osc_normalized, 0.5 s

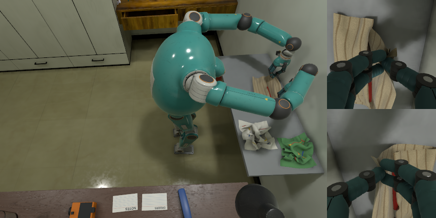R 548 -133 922, 0 0 -100, -100 5 0, 0, tips 0 -4 142, 12 6 145, -12 5 145. L 554 57 922, 0 -2 -100, 100 -4 0, 0, tips 0 9 145, 12 -2 145, -12 -3 147. Base. Camera -124 -741 1840, -3 53 -85, 100 -2 -5

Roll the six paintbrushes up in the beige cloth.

[-0.087, 0.008, 0.066, 0.000, 0.000, 0.000, 1.00, 0.000, 0.000, 0.000, 0.000, 0.000, 0.000, 0.000, 0.000, 0.000, -0.081, 0.007, 0.069, 0.000, 0.000, 0.000, 0.99, 0.000, 0.000, 0.000, 0.000, 0.000, 0.000, 0.000, 0.000, 0.000, 0.000, 0.000, 0.000]
